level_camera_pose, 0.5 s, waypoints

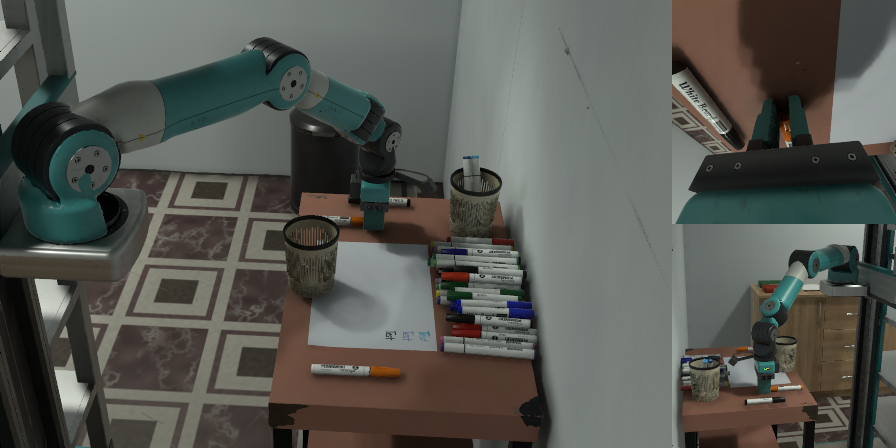R 94 933 1398, 0 100 0, -8 0 -100, 16. Camera 949, 1 56 83, 100 -2 0
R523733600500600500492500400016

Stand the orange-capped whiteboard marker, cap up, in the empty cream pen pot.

R518720597502600500492500400000
